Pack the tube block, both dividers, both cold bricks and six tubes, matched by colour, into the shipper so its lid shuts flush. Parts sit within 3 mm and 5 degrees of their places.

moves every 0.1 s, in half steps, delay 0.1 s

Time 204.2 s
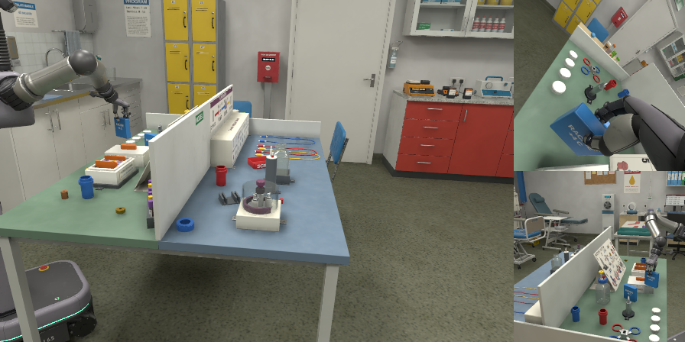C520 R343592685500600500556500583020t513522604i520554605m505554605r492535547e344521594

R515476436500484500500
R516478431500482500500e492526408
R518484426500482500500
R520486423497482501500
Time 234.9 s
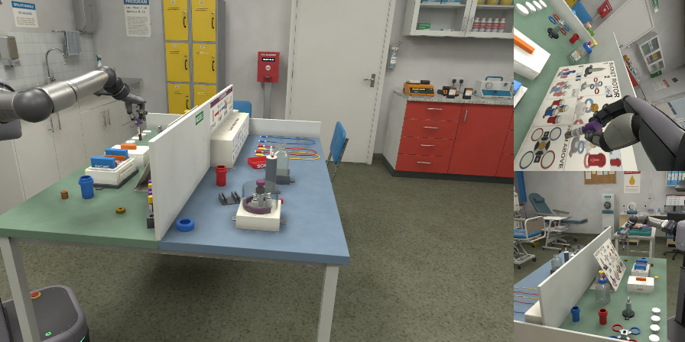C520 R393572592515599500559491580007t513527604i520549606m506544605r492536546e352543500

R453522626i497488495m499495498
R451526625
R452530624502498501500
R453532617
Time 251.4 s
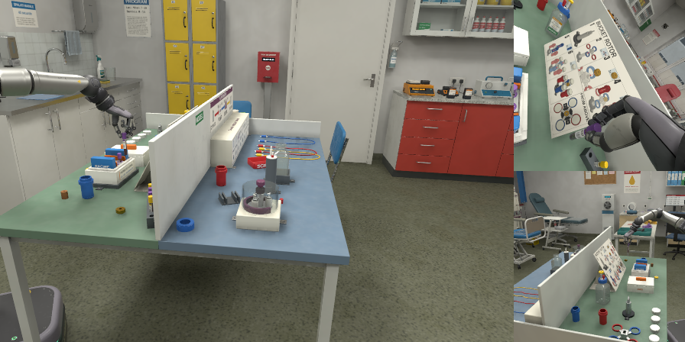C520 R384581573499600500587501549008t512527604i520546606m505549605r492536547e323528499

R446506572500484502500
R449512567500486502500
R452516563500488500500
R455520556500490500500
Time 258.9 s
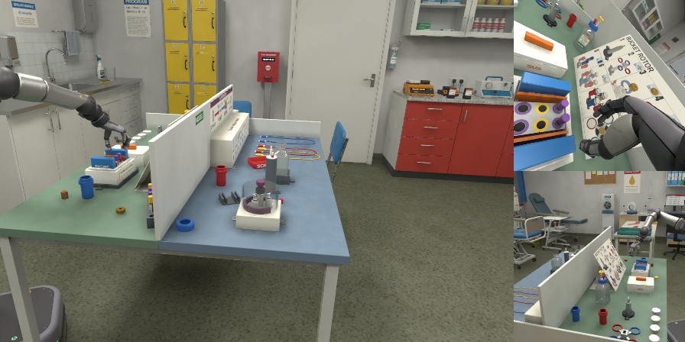C520 R373598586498600503581500558040t512513605i520565606m505566605r492534555e326530504

R555496414498518500500e479522455
R554500420498518498500
R553504425497518497500
R554506430497518497500
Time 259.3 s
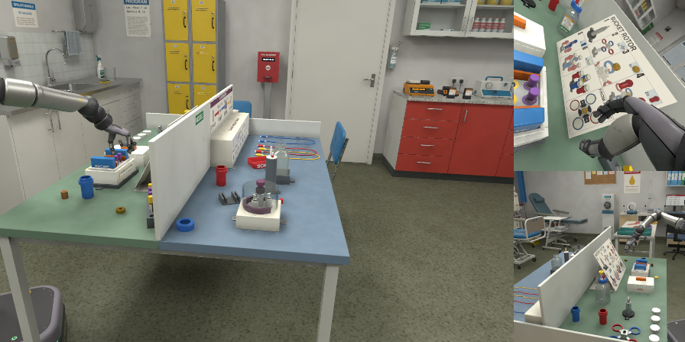C520 R382597573498600503586500550040t512513605i520565606m505566605r492534555e324533498

R556510430498518500500
R558514431498518500500
R559516433498516500500
R563518436498516498500
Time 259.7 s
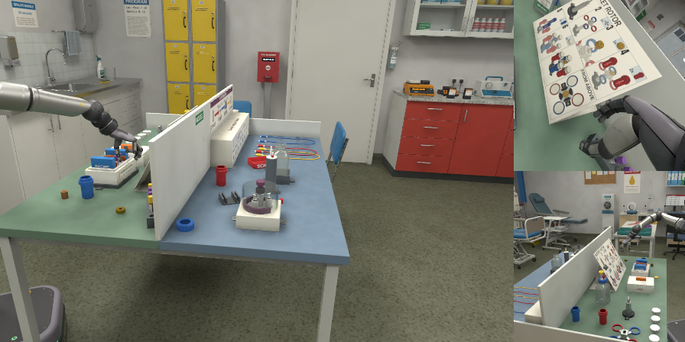C520 R393600559499600501592500539040t512513605i520565606m505566605r492534555e323535496

R564520438498516498500
R566524439498516498500
R568526443498514500500e520518523
R567528447498510500500e523528525
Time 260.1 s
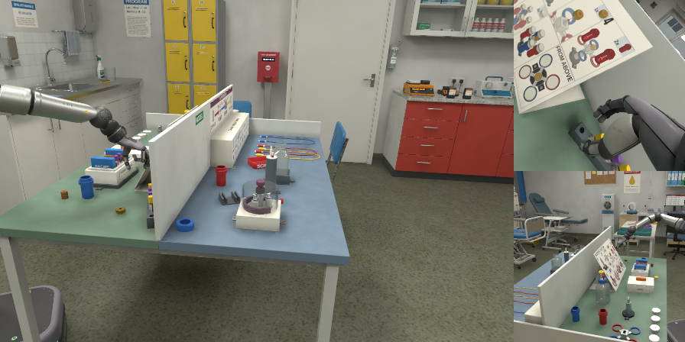C520 R405604547500600501595500531040t512513605i520565606m505566605r492534555e325537499

R558524457498506500500e519526525
R544520467498504498500
R527510481
hold
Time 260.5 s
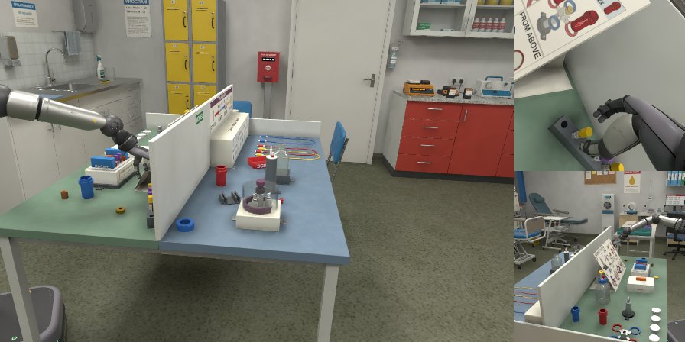C520 R415608540500600500596500527040t512513605i520565606m505566605r492534555e328541503

hold
R498498502
hold
R498502502t500505500i500495500m500496500
R498514502t500506500m500495500
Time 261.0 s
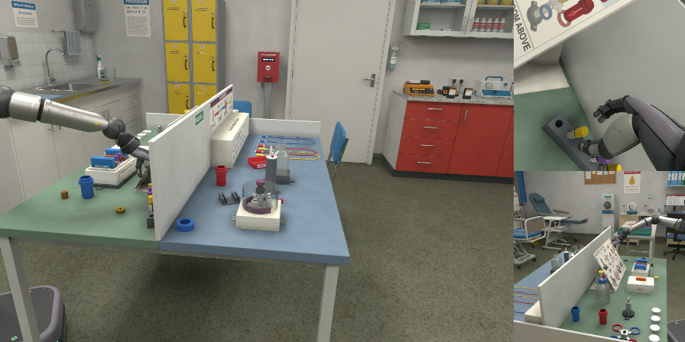C520 R416609539500600500596500527039t512513605i520565606m505565605r492534555e329541503

R498530502i500495500m500495500
R498538502500502502500t500505500i500494500m500495500
R498538502t500504500i500494500m500495500
R498526502t500504500i500494500m500495500
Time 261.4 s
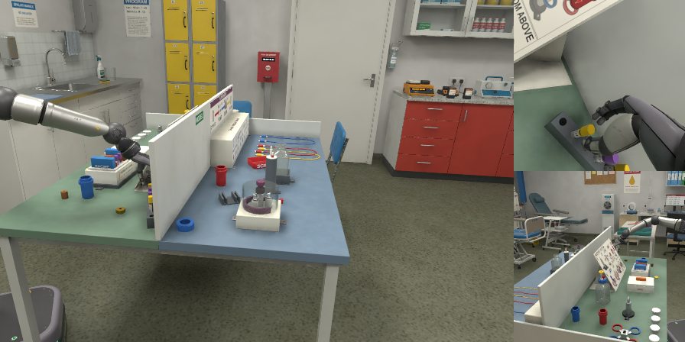C520 R416614539500600500597500526028t512519605i520558606m505560605r492534555e329543504

Rt500505500i500494500m500495500
Rt500505500i500494500m500495500
Rt500505500i500494500m500495500
Rt500505500i500494500m500495500
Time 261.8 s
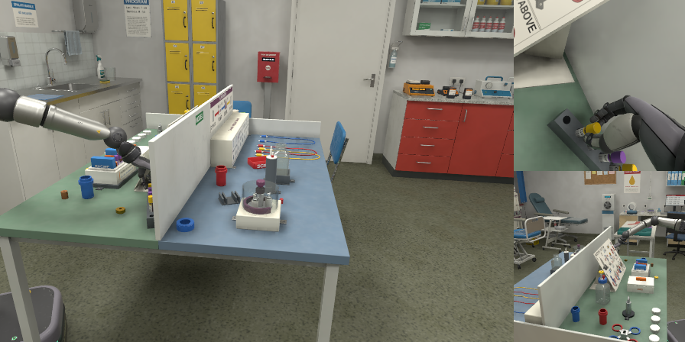C520 R416616539499600500597501526014t513525605i520550606m505553605r492534555e330544505

Rt500505500i500494500m500495500
Rt500500499i500499499m500495500
Rt500500499m500495500
Rt501509497i499494498m500498498
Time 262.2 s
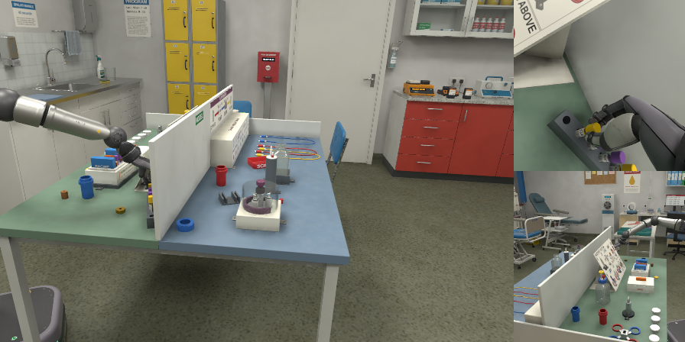C520 R416616539500600500597501526011t512525605i520548606m505549606r492534555e330544505

Rt502517496i499491498m500497498r500500498
Rt502517496
Ri498492497m500495497r500500497
Rt502513496i497491497
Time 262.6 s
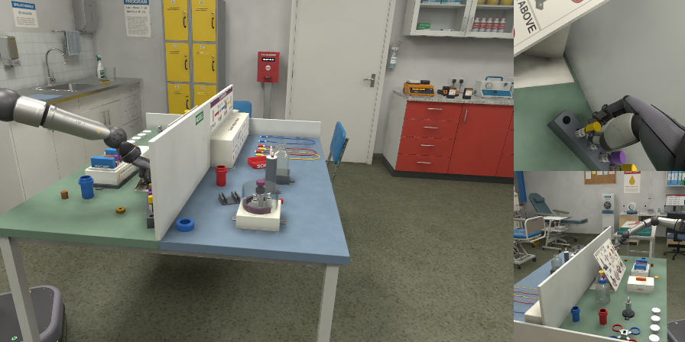C520 R416616539500600500597501526008t512528605i521547606m505549606r492534554e330544505

R498496502m499494497r500500498
R498480502r500500498
R498460502
R498446502r500500498
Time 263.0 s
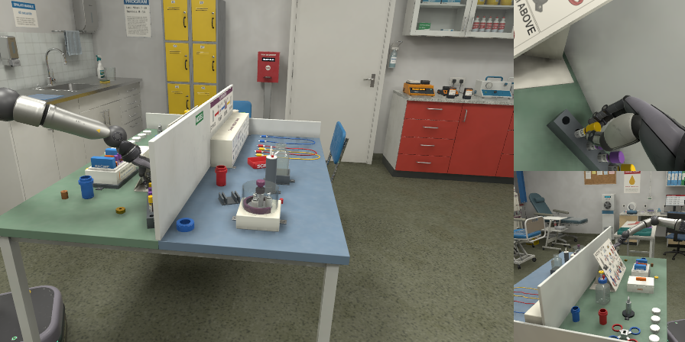C520 R416614539500600500597501526008t512528605i521547606m505549605r492534551e330543504

R494442501
R487442503500502500500i498491496r500500498
R481440504500504500500
R476438509500508500500e480476477
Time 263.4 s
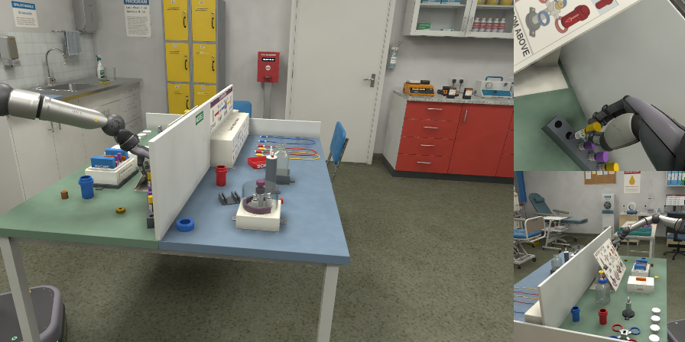C520 R414604540500600500597500525008t511527605i521547606m505549605r492534549e327538502

R471436512500514500500t503513496r500501499e478476477
R468436518500516500500
R463440521500518500500
R462444525500520500500
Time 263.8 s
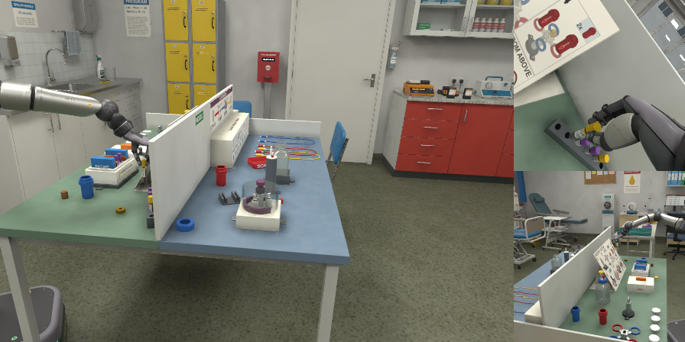C520 R410594542500600500598500518008t511527605i521547606m505549605r492535548e325535499

R459448528500522500500t504513496i497491497r499501499
R458452532500522500500
R458458536500522500500
R456462542500524500500
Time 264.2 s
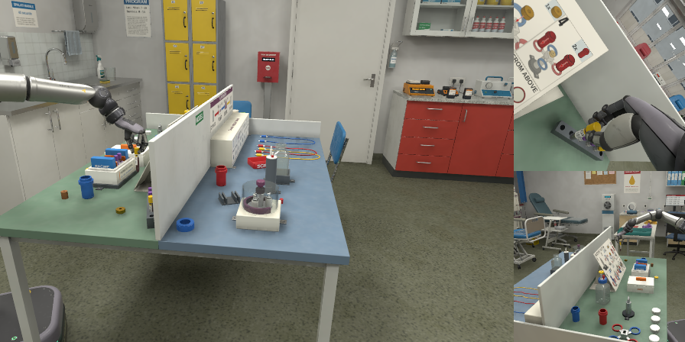C520 R402585547500600500600500503008t512527605i520547606m505549605r491536547e322529498

R453464545500526500500
R450468551500528500500e502474519
R448474552500528500500e505476524
R447478554500530500500
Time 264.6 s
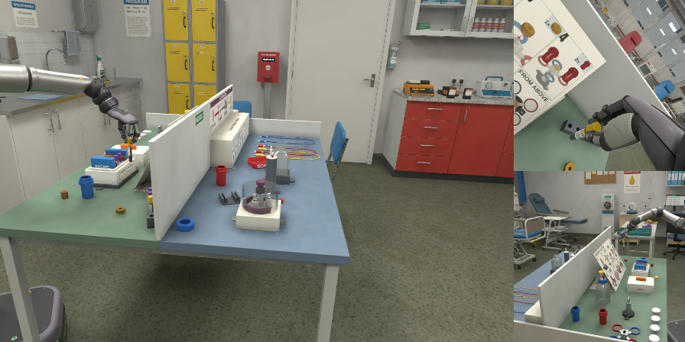C520 R395580554500600500599500489008t512527605i520547606m505549605r491536547e322525500

R447482556500530500500
R446488560500532500500i498489496m500496498r500501500
R443492565500534500500
R440494571500536500500
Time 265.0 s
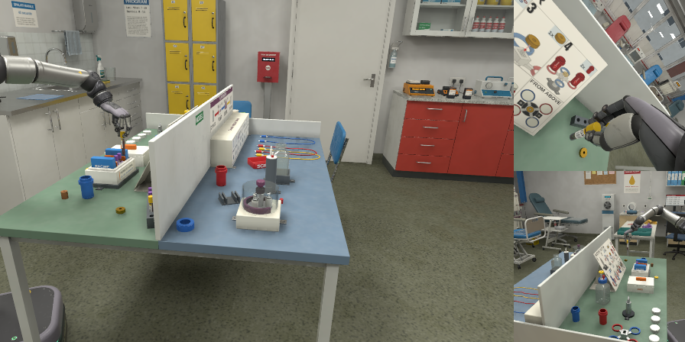C520 R385577565500600500595500468008t512527605i521547606m505549605r491536547e324519509

R437498576500538500500e516474577
R437502576500538500500e515478581
R437506574500536500500t503514495i497489495e515484583
R442510569500534500500t503515495m500495498e511488580
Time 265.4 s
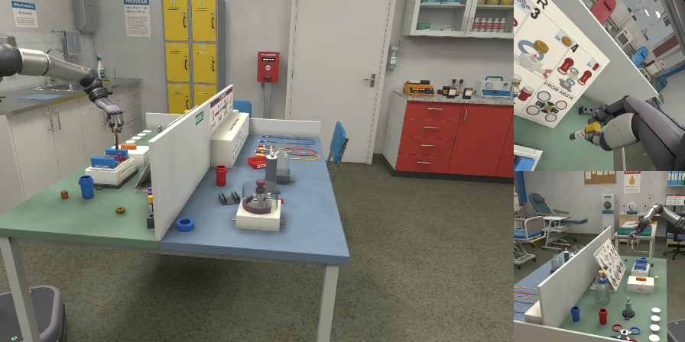C520 R375578578501600500585499448008t512527605i521547606m505549605r491536547e326514522

R445514566500530500500i496488495
R450518561500528500500t504516495
R453522555500524502500
R459526548500520500500
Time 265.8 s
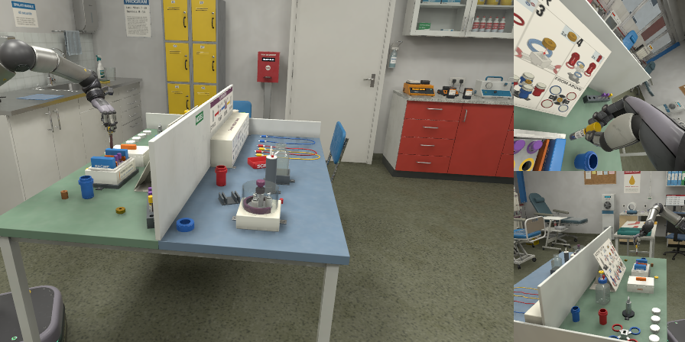C520 R367580588501600500576499435008t512527605i520547606m505549605r491536547e327513533

R462530543500518500500
R468534536500516500500e509518545
R473538531500514500500
R478544526500512500500
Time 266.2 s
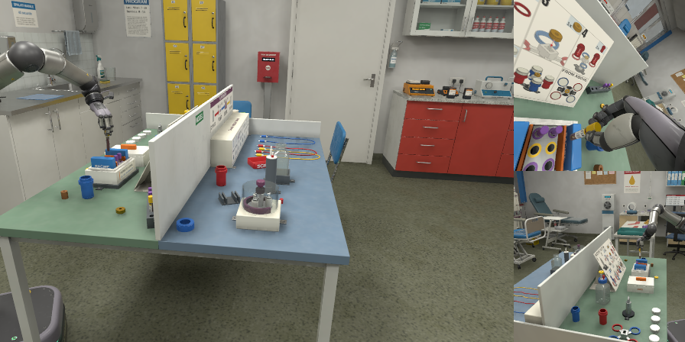C520 R360587595501600500567499426008t512527605i520547606m505549605r491536547e329516545

R481546521502510500500
R487548514
R492544509500504500500
R495530503
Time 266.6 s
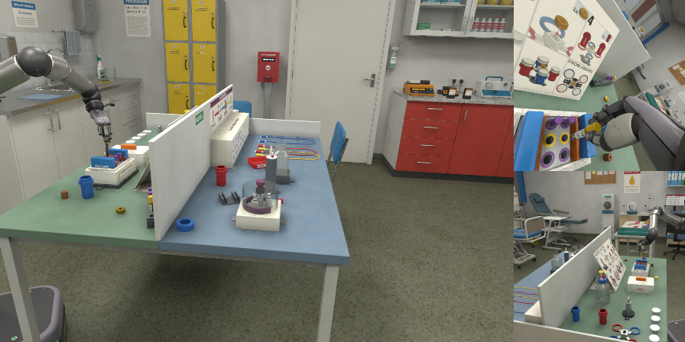C520 R358595598500600500564500423008t512527605i520547606m505549605r491536547e330519550

hold
hold
hold
hold
R498504502501500494500
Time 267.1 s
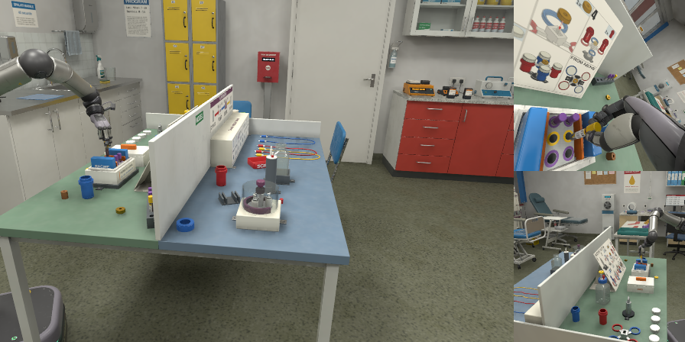C520 R358597598500600500563500423008t512527605i520547606m505549605r491536547e330520551

R496508501504500489500
R496512499504500489500e502504498
R496512499502500492500e504508499
R498514500
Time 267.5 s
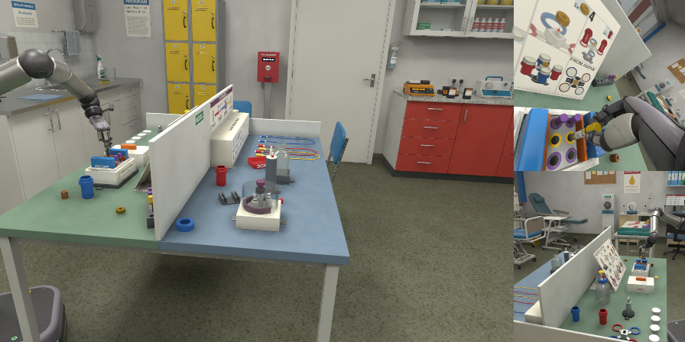C520 R358599598506600502563498423008t512527605i520547606m505549605r491536547e330520550

R500514502
R500512502
R498512502
R496512499m500496499
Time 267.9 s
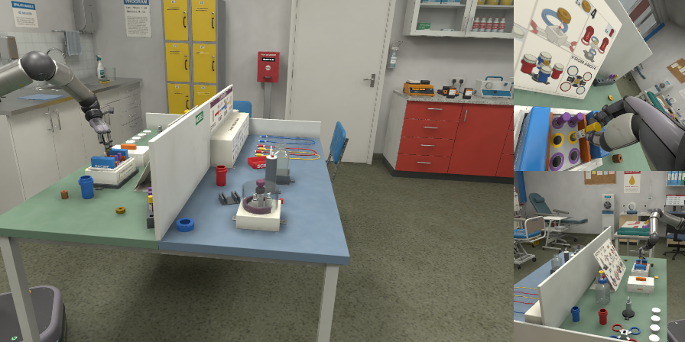C520 R358601599506600501563497423008t512527605i520547606m505549605r491536547e331521551

R496514499
R498514500
R498512502
R500512502
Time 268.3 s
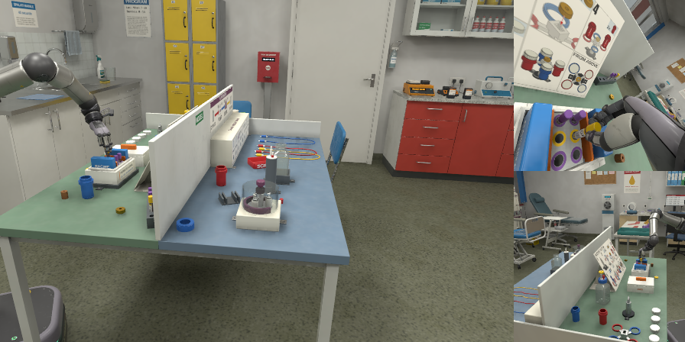C520 R358604598506600501563497423008t512527605i520547606m505549605r491536547e331523552

R498512502
R498512500
R498512500
R498514500
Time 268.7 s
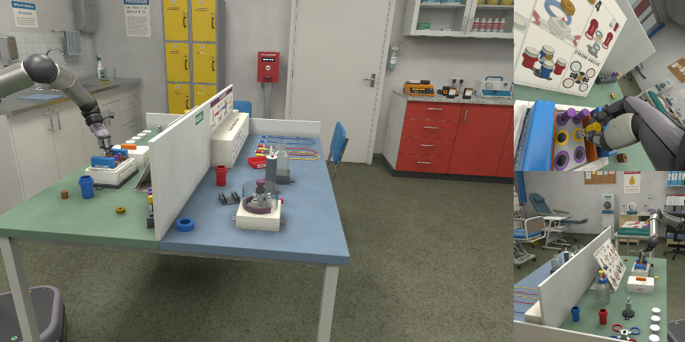C520 R358606598506600501563497423008t512527605i520547606m505549605r491536547e331524553

R498514502
R498512502
R498512502
R498512500
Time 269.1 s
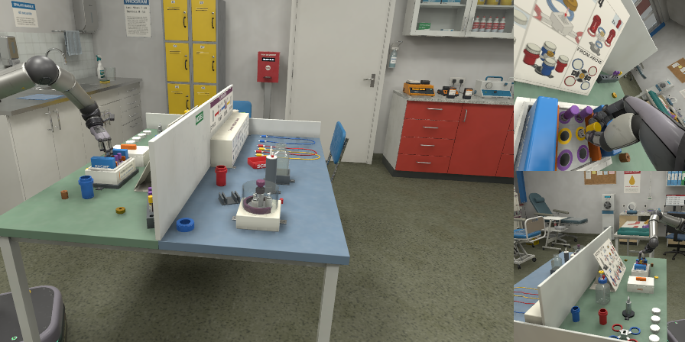C520 R358609598506600501563497423008t512527605i520547606m505549605r491536547e332525554

R498512500
R500510502
R500508502
R498508502
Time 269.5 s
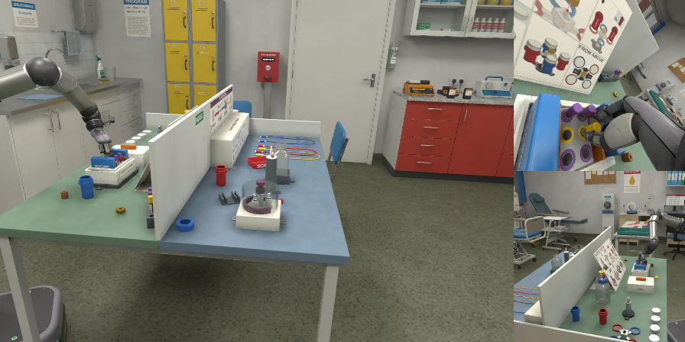C520 R358611598506600501563497423008t512527605i520547606m505549605r491536547e332526554

hold
hold
R498498500t505517494i497486494m500495498
hold
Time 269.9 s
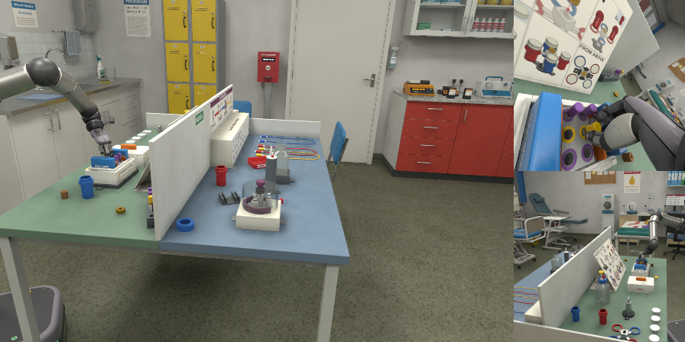C520 R358611598507600502563497423008t512528605i520547606m505549605r491536547e332526555

hold
hold
hold
hold
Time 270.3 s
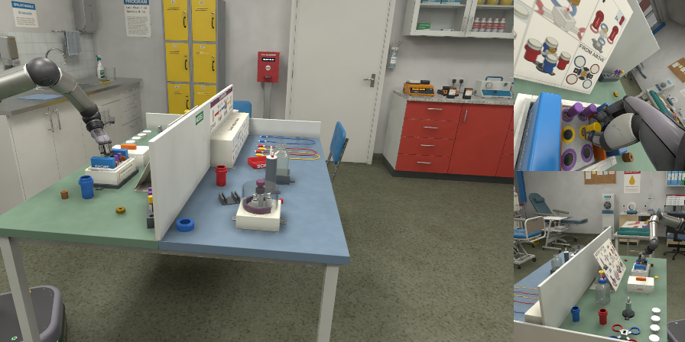C520 R358611598506600501563497423008t512527605i519547606m505548605r491536547e332526554

Rt502510497i499492497m500497499
R498498502t500501500i500499500m500499500
Rt500499500i500501500m500501500
Rt500498500i500503500m500503500
